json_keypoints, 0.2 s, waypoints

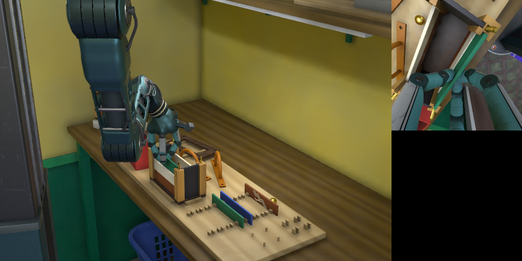R 238 391 133, 0 0 -100, -94 -34 0, 0, tips 0 -12 152, 6 3 150, -6 3 151. Base. Camera 69 -985 813, 18 90 -39, 98 -19 -1
{"arm": {"points": [238.2, 390.9, 252.6, 247.4, 394.3, 132.5, 228.2, 387.5, 132.6], "thumb": [0.0, -12.5, 151.7], "index": [5.7, 3.3, 150.1], "middle": [-5.5, 3.2, 151.3]}, "base": [0.0, 0.0, 0.000]}

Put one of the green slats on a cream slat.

{"arm": {"points": [236.9, 389.9, 246.7, 247.2, 394.3, 126.8, 228.4, 387.6, 126.6], "thumb": [0.0, -9.0, 149.7], "index": [2.8, 0.8, 148.1], "middle": [-2.1, -0.3, 148.8]}}
